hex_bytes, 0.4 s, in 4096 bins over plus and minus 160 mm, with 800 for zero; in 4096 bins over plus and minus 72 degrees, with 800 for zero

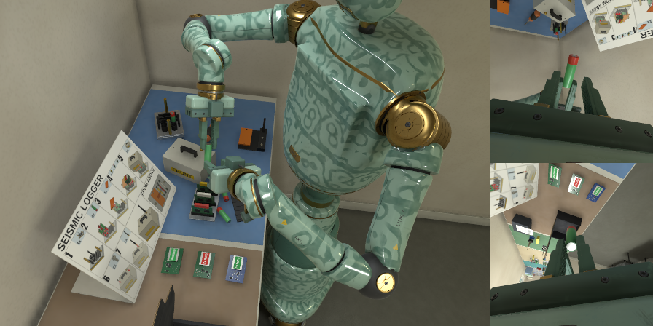R -61 644 624, -3 85 -52, 89 26 37, 17. L -39 652 563, -47 45 76, -88 -26 -39, 34. Base. Camera 1040, 4 75 66, 100 -5 0

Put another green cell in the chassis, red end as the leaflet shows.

7EE807800800800800E7380D8037F5800800800B01800800800
